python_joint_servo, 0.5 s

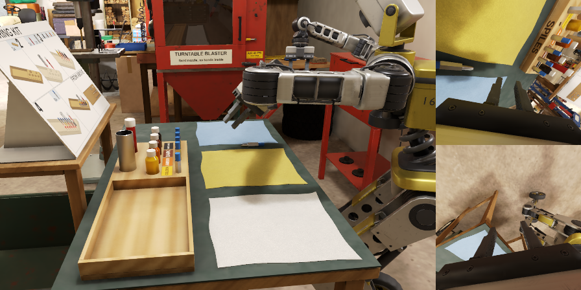R joints 90 75 -69 105 -73 106 -70, 376 -345 163, -5 20 -98, -97 -25 0, 51. L joints 93 31 -95 116 -127 101 34, 481 134 98, 59 29 -76, 54 55 63, 27. Torso joints 308. Base. Camera 75 1131 453, 38 -84 -37, -91 -41 -1
right.servo_j([1.562, 1.316, -1.205, 1.828, -1.267, 1.854, -1.230])
right.gripper.move(0.051)
left.servo_j([1.629, 0.538, -1.653, 2.030, -2.218, 1.762, 0.591])
left.gripper.move(0.027)
torso.move(0.308)
base.move(0.000, 0.000, 0.000)

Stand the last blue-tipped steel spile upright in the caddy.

right.servo_j([1.566, 1.314, -1.203, 1.825, -1.264, 1.859, -1.228])
left.servo_j([1.672, 0.470, -1.691, 2.052, -2.122, 1.793, 1.026])
torso.move(0.305)
